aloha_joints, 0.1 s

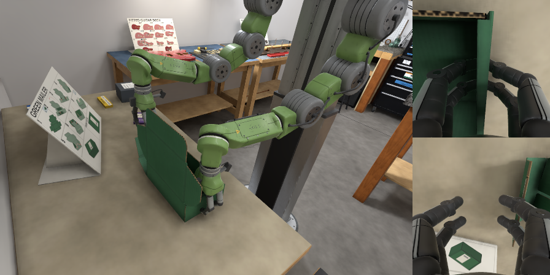R joints 8 10 36 58 132 132 31, 553 -263 112, -1 1 -100, -5 100 1, 52, tips 18 -34 146, 18 34 147, -18 34 147, -18 -34 147. L joints -9 4 41 44 34 -106 -44, 534 127 22, 0 0 -100, -5 100 0, 3, tips 19 9 143, 18 -9 143, -18 -9 143, -18 9 143. Torso joints 799. Base. Camera 869 490 611, -54 -63 -56, -80 59 9
[-0.156, 0.064, 0.709, 0.763, 0.589, -1.858, -0.772, 0.02, 0.019, 0.009, 0.143, 0.018, -0.009, 0.143, -0.018, -0.009, 0.143, -0.018, 0.009, 0.143, 0.139, 0.169, 0.626, 1.014, 2.307, 2.298, 0.546, 0.41, 0.018, -0.034, 0.146, 0.018, 0.034, 0.147, -0.018, 0.034, 0.147, -0.018, -0.034, 0.147, 0.799, 0.000, 0.000, 0.000]

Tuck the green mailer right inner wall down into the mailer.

[-0.154, 0.064, 0.706, 0.762, 0.589, -1.853, -0.775, 0.00, 0.019, -0.014, 0.128, 0.018, 0.023, 0.122, -0.018, 0.023, 0.122, -0.018, -0.026, 0.118, 0.132, 0.189, 0.526, 1.019, 2.390, 2.160, 0.640, 0.41, 0.018, -0.034, 0.146, 0.018, 0.034, 0.147, -0.018, 0.034, 0.147, -0.018, -0.033, 0.147, 0.799, 0.000, 0.000, 0.000]
